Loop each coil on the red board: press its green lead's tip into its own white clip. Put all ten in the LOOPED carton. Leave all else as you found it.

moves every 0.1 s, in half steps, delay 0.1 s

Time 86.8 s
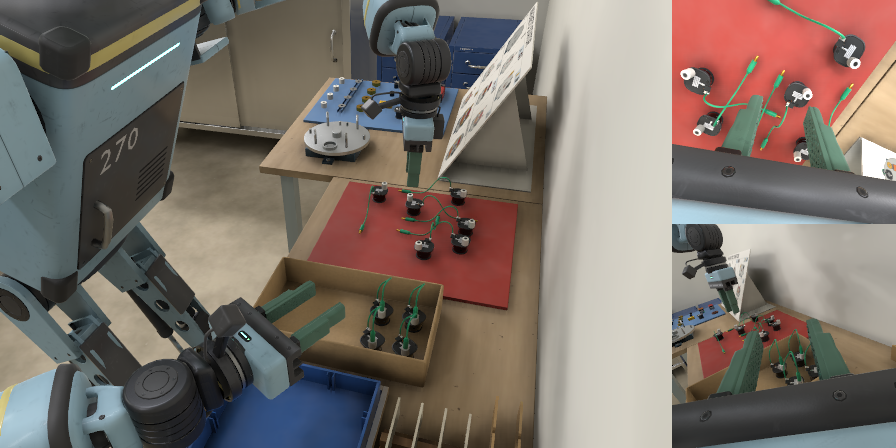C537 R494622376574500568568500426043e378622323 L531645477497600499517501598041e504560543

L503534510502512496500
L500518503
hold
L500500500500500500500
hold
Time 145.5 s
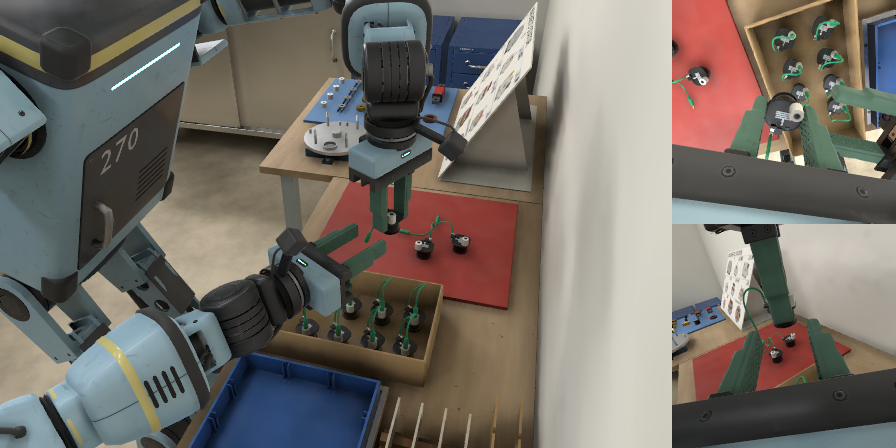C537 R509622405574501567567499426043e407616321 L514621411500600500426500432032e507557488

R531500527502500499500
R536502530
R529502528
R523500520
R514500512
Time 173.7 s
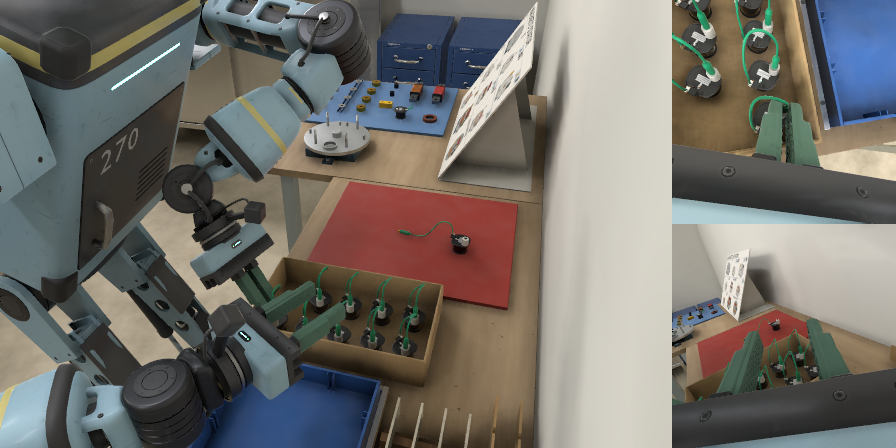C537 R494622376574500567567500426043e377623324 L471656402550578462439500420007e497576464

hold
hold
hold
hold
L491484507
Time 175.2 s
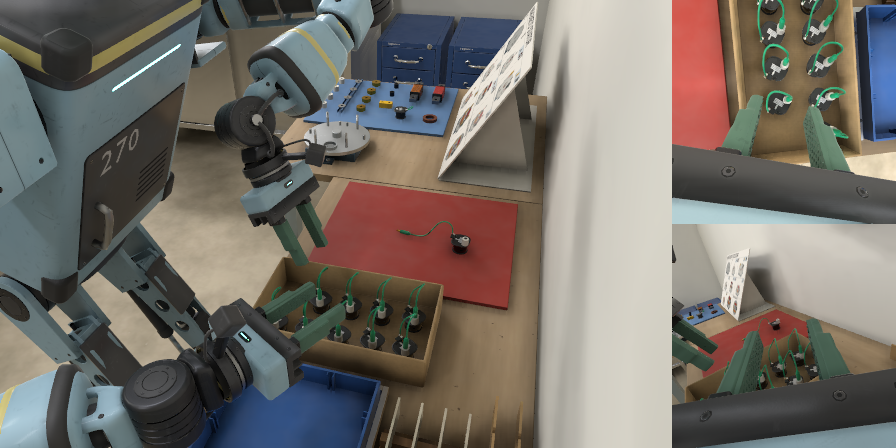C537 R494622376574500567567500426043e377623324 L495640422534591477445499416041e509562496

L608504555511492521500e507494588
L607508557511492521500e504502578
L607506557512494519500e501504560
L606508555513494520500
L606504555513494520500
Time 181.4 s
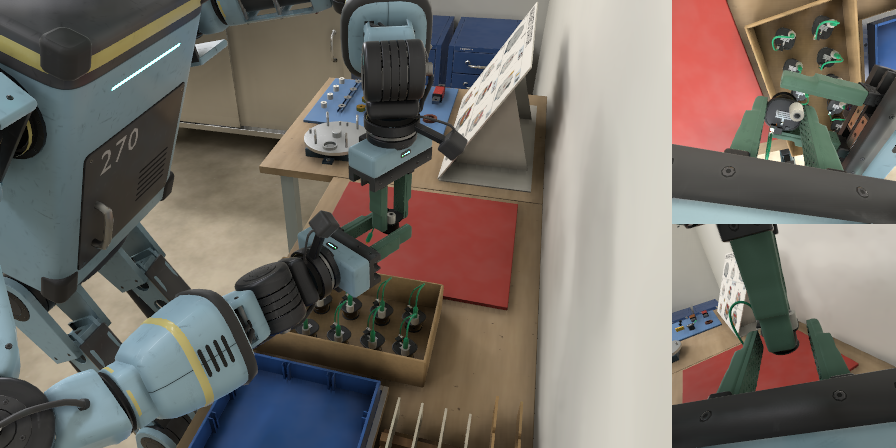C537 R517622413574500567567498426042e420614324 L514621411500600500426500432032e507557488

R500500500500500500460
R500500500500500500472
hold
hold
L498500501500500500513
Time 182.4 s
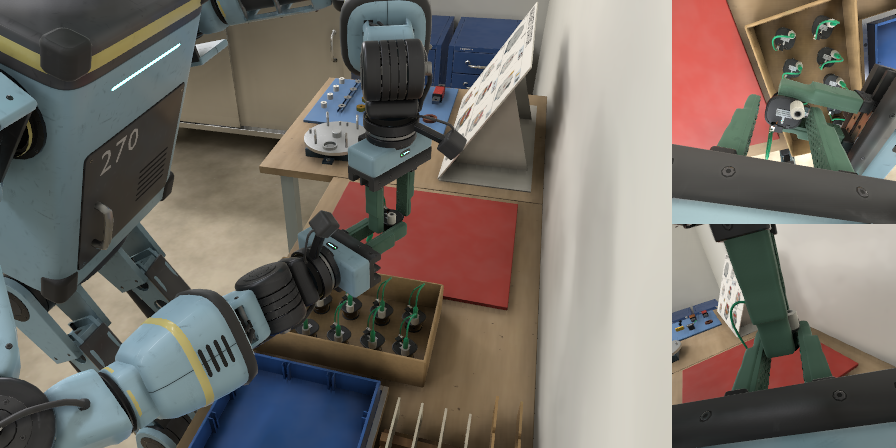C537 R517622413574500567567498426025e421614324 L514619411500600500426500432045e506555488

L489468511495502496500
L476474528490506493500
L466488541485510487500
L462506549481512485500
L469528542479512483481e506498574
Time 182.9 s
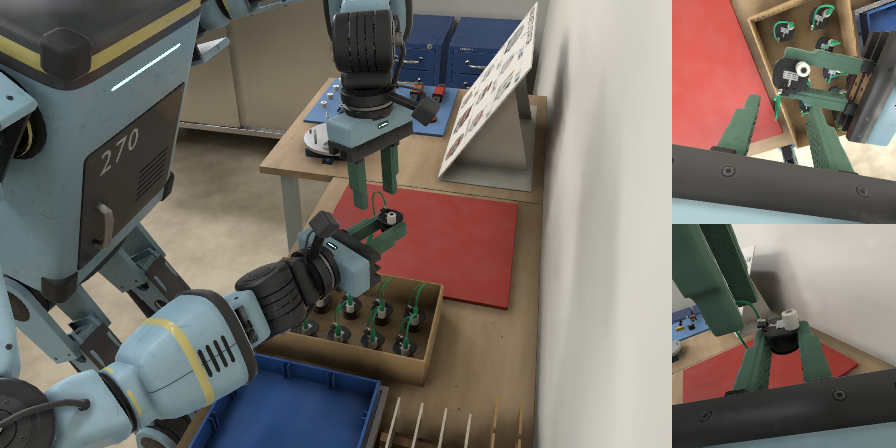C537 R517622413574500567567498426025e421614324 L508616420509599489422500437045e508551503

L486550524481512485500e506514551
L499558508486510488500e508526529
L504554502490506493500
L504534499494504495500
L501516502
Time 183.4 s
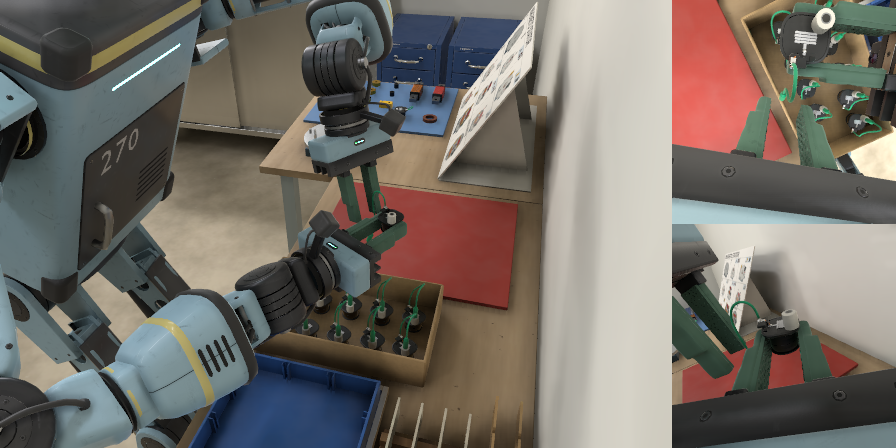C537 R517622413574500567567498426025e421614324 L506629423517595475417500444026e510556511

hold
hold
L503510498
L505520494
L505524494498500501500
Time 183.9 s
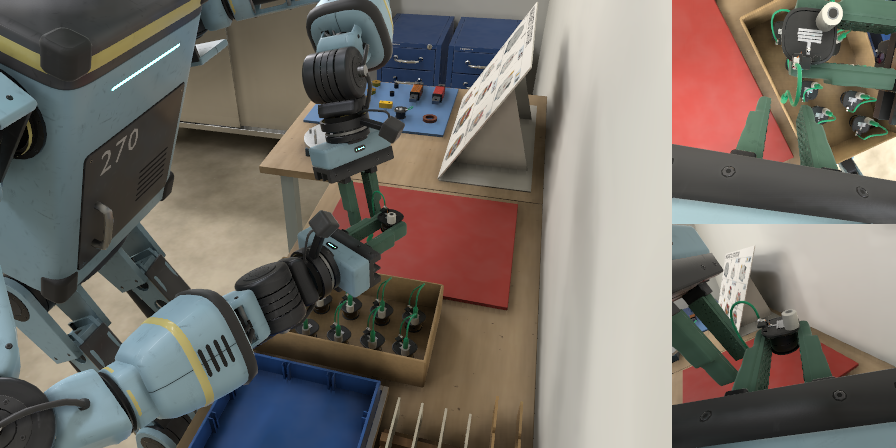C537 R517622413574500567567498426025e421614324 L507631423517595475417500444026e510558510

L505520494
L504518495
L504518495
hold
L500504500
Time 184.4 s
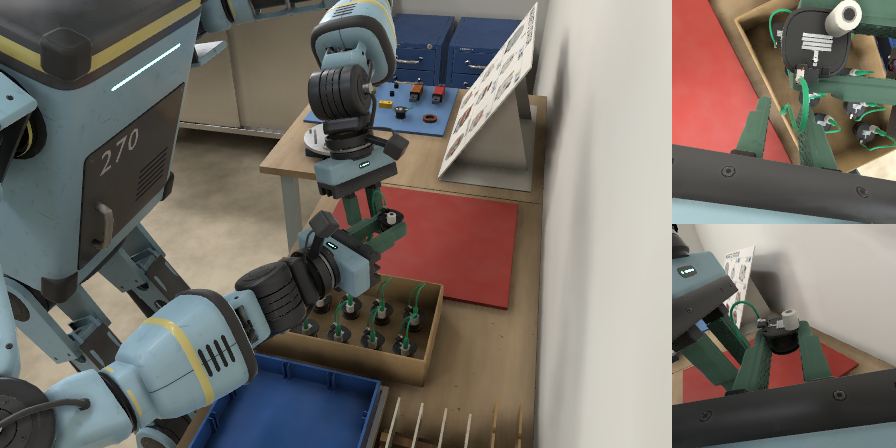C537 R517622413574500567567498426025e421614324 L508636421517595474417500444026e511561509

L500500500500500500474
hold
hold
hold
hold
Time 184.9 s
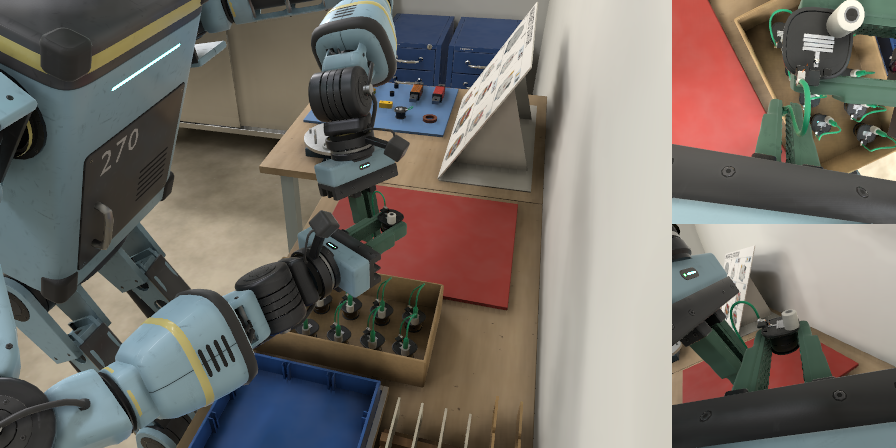C537 R517622413574500567567498426025e421614324 L508636421517595474417500444006e511561509

hold
L499482498496496495500
L498460497494490492500e495472504
L495436496489482489500e491458502
L492422493486478485500e490454503
L493414491485476484500e488452497
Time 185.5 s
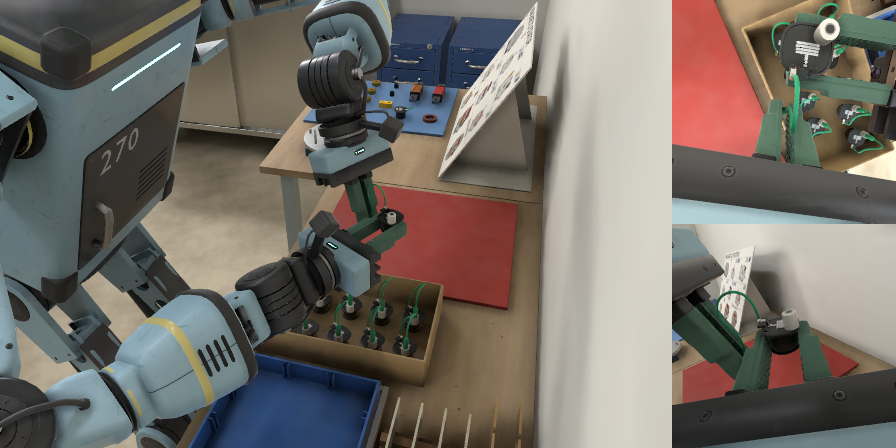C537 R517622413574500567567498426025e421614324 L507625421526592471423501436006e509554510

L497414487485474484500e487450493
L509432475485474484500
L525452463485478484500
L534478456487482487500
L537496456490484490500
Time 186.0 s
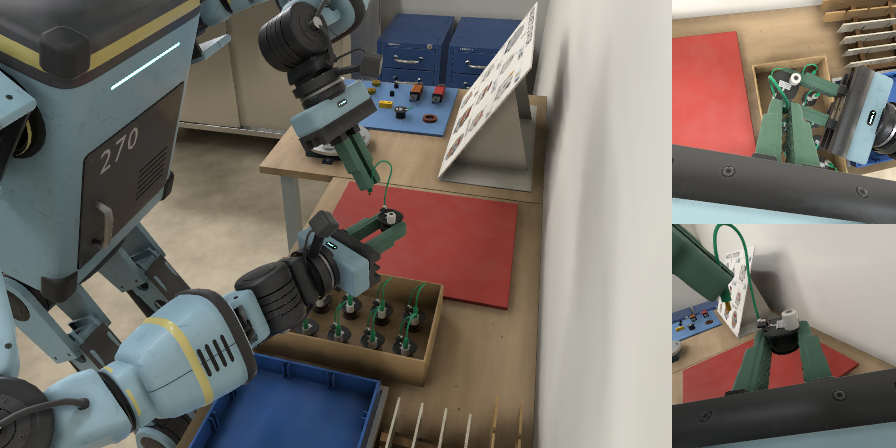C537 R517622413574500567567498426025e420614324 L510608414546582467440501420006e506546504

L527510469495490494500
L512514483496494495500
L505510494
L502504499
hold
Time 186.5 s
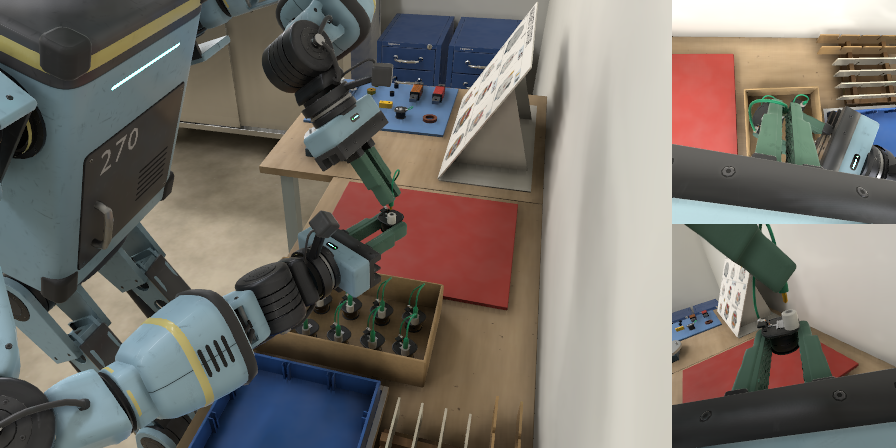C537 R517622413574500567567498426025e420614324 L515610408553578467446500416006e507549499

hold
L500506500
L500512503e500500500
L500512503
L501512502
L500520500
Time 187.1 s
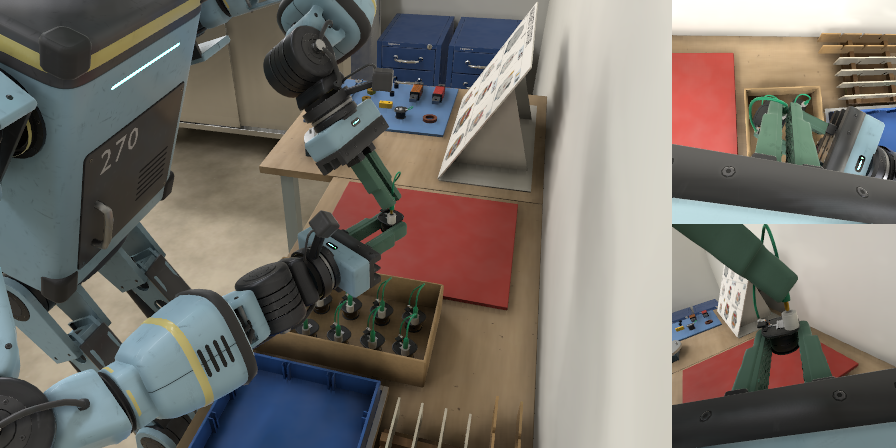C537 R517622413574500567567498426025e420614324 L515612408552578466446500416006e507549499

L500528500
L500536503
L500540503
L500532503
L500524503
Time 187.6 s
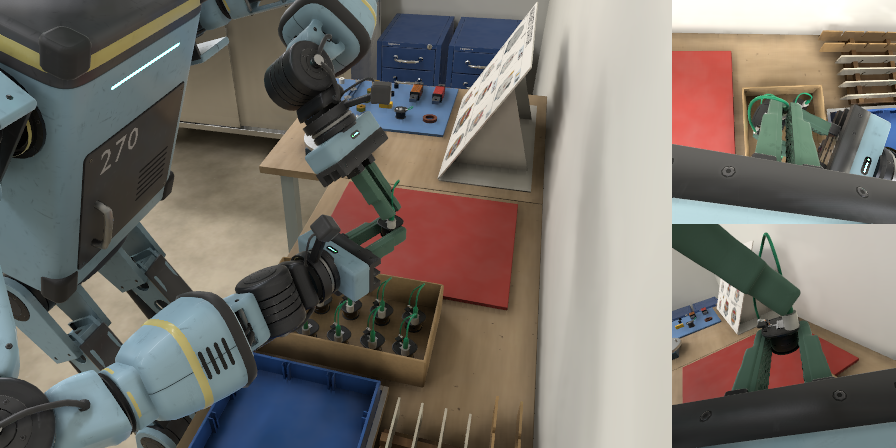C537 R517624413574502567567500426025e420614324 L515616408554577465446500416006e508552498

L500514503
L500502503e498490501
L500492503
L498486501
L500488500
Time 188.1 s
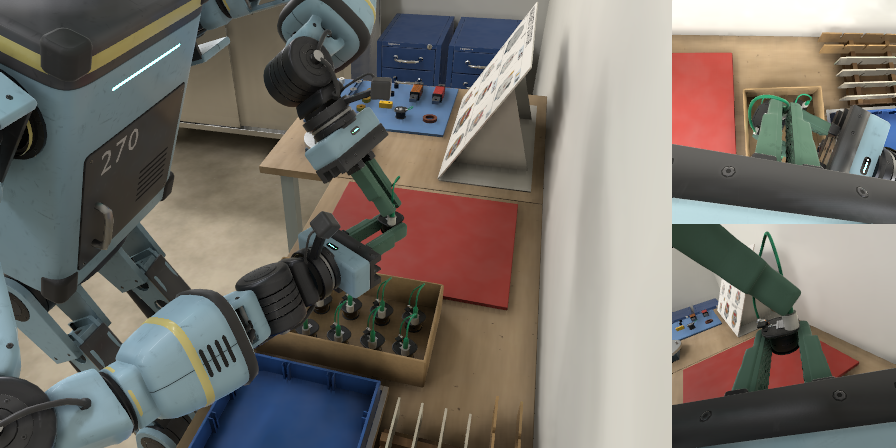C537 R517621413574500567567498426025e421613323 L515613408553578466446500416006e507549498

hold
hold
R499508498500500503518
hold
hold
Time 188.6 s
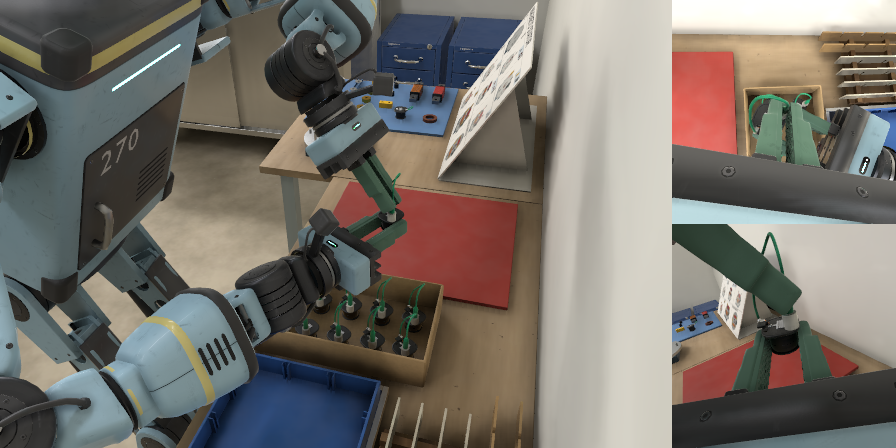C537 R517621413574500567567498426043e421613323 L515612408552578467446500416006e507549498

R500504500500500500500
R492502493
R478500482
R465500464
R452500448
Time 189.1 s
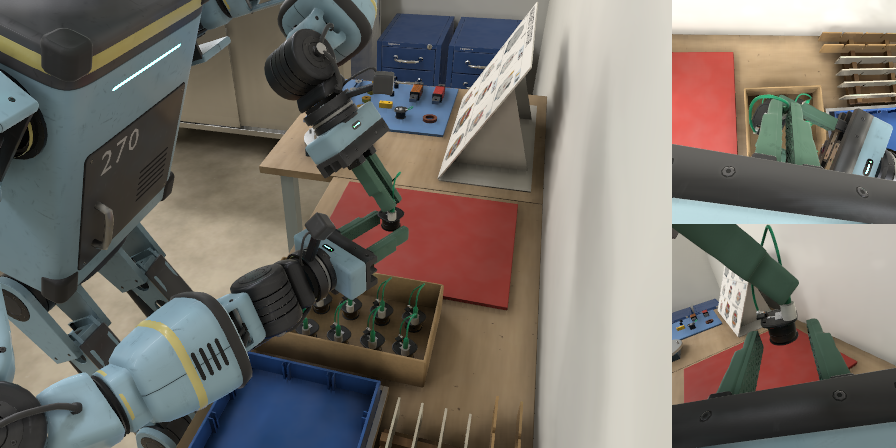C537 R513622408574500567567498426043e414615322 L515612408552578467446500416006e507549498

R450500438 L496502501
R455502431 L485506504
R462502428503500500500 L476510506500502500500
R464500424 L463516508
R462500418e428502505 L440528514500504500500e500506490
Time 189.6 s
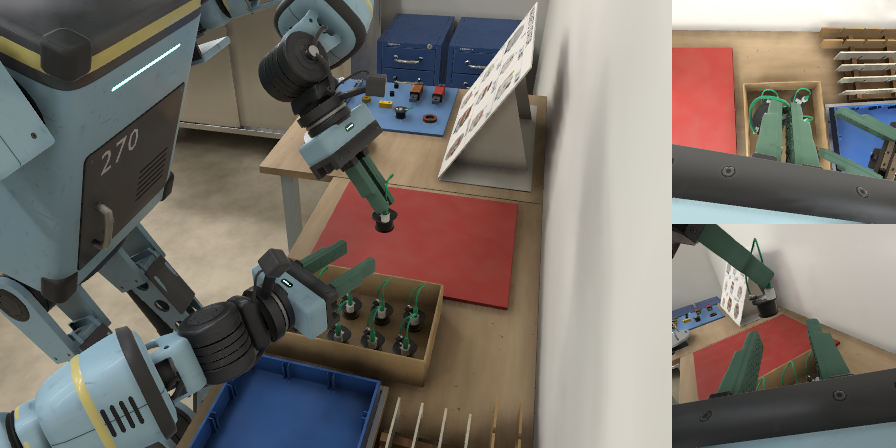C537 R502622392574500568568499426043e389625324 L511614409552578466445500416006e507550498

R463500420 L417538516498506501500e499512478
R471500436 L402546520498506501500e498516468
R482502461 L396552522498506501500e496522455
R494498482500500500500 L397552521500506500500
L411562518501504502500
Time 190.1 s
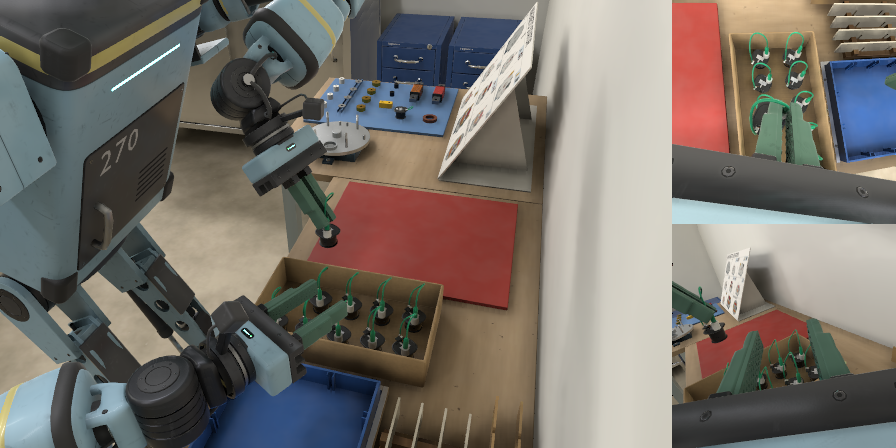C537 R494622376574500568568499426043e378623324 L484627415550578462441499420006e506555488

L437580513498504501500
L465590507e495564461
L490590503e498556474
L502578499e498552484
L504558499e500540493
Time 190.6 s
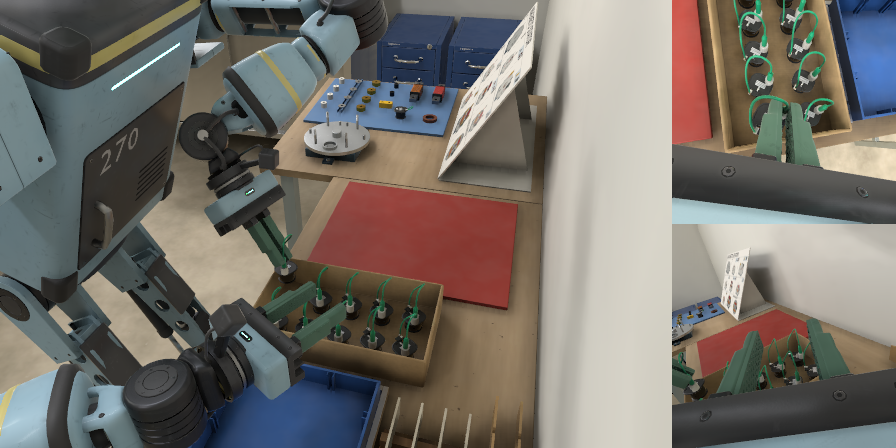C537 R494622376574500568568499426043e378623324 L475649417549578461439498421006e505572478

L504540499
L503530500
L500524500502500499510
L500512500
hold
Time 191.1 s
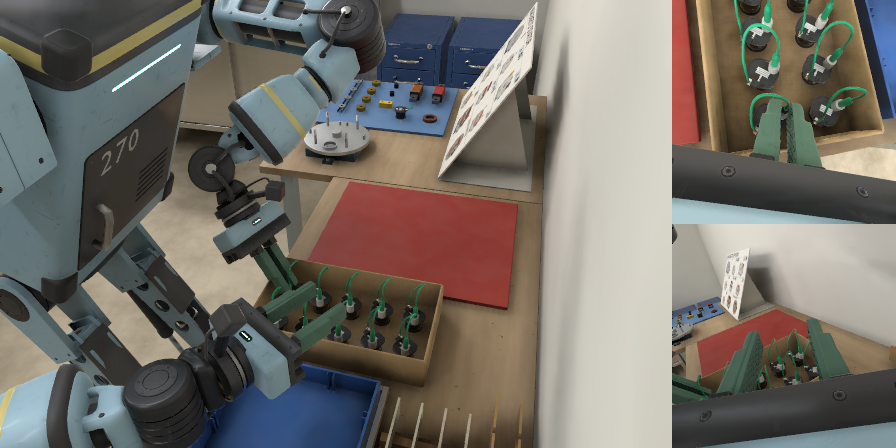C537 R494622376574500568568499426043e378623324 L476657417549578461439499421016e505577477

hold
hold
hold
L492486506
L483472513
L475460520500500503500e502472503
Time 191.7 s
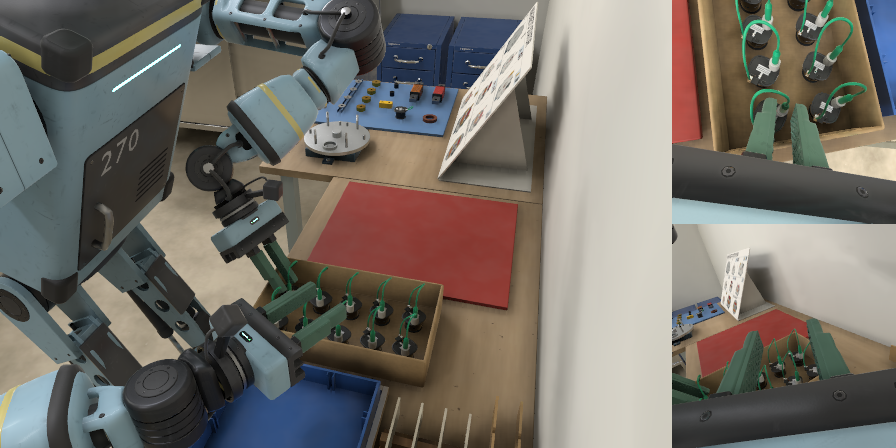C537 R494622376574500568568499426043e378623324 L474654418549578461439499421016e505576478

L473452521501500504540
L484446515506500508540
L499444508514500515540
L512434503521500524531
L518426501523500530500e507430555
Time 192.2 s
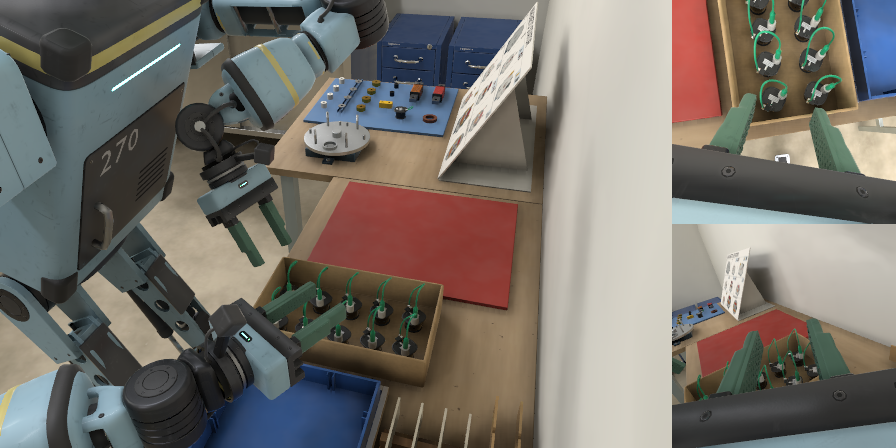C537 R494622376574500568568499426043e378623324 L472636422537588471439499421070e507564484

L519420498524500532500e503434550
L519420498524500532500
L514428499524500532500
L513434500521500527500
L508450501516500521500
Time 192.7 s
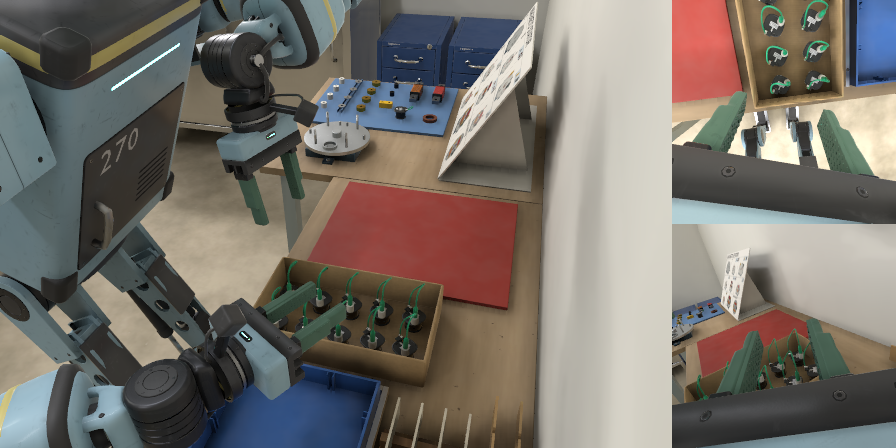C537 R494622376574500568568499426043e378623324 L476618421513599489439500421070e507552494

L506466501511500514500
L503484500506500508500
hold
L500500500
hold
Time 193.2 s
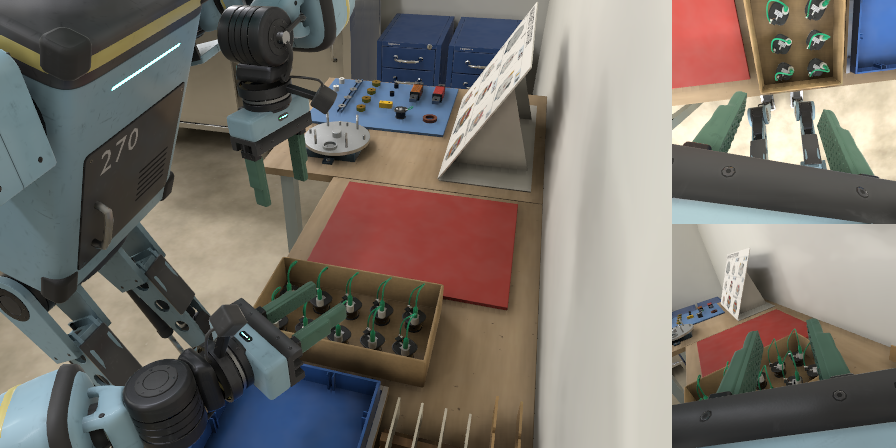C537 R494622376574500568568499426043e378623324 L477613422506600495439500421070e507551494

hold
hold
hold
hold
hold
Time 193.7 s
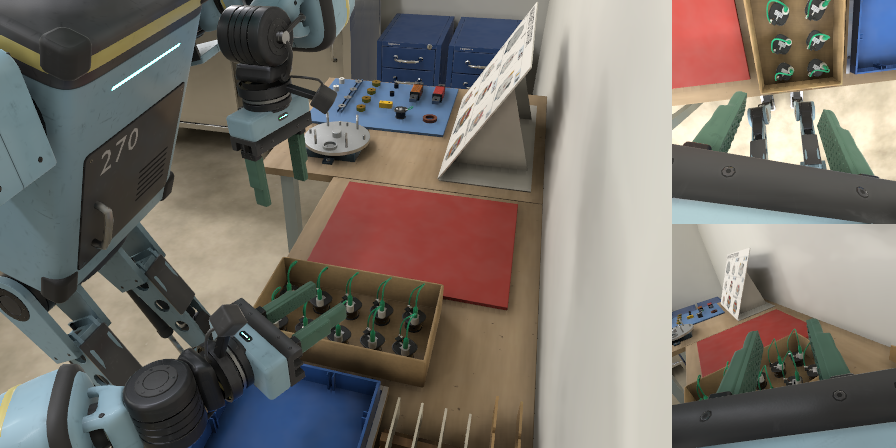C537 R494622376574500568568499426043e378623324 L477613422506600495439500421070e507551494

hold
hold
hold
hold
hold
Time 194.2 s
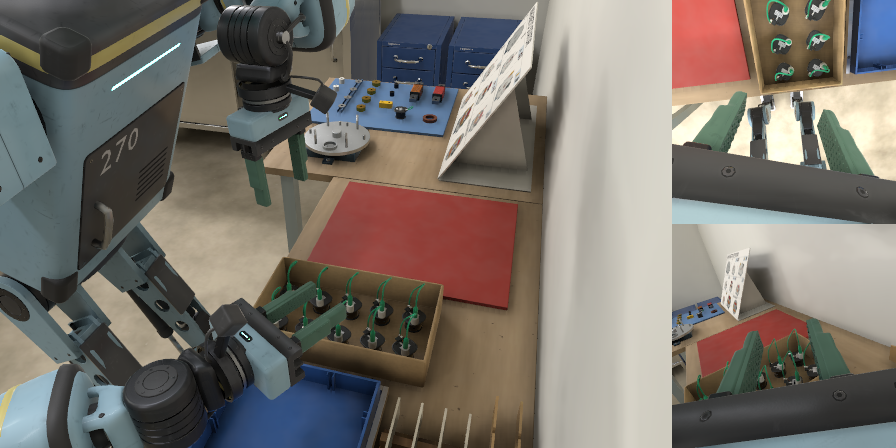C537 R494622376574500568568499426043e378623324 L477613422506600495439500421070e507551494

done
